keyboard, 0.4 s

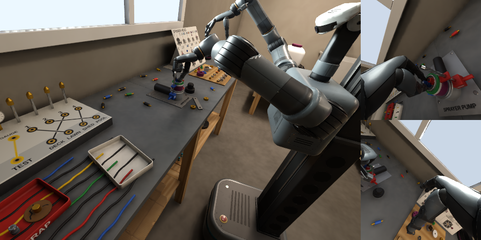R 226 148 1073, 0 100 0, -95 0 31, 96, tips 17 -13 122, 29 106 123, 6 107 125, -18 107 121. L 28 322 825, -19 93 -30, 97 13 -21, 0, tips 17 -35 124, 24 -57 125, 6 -45 63, -14 -43 56. Base. Camera 442, 8 57 82, 99 -13 0

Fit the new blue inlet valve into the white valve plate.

L> f1
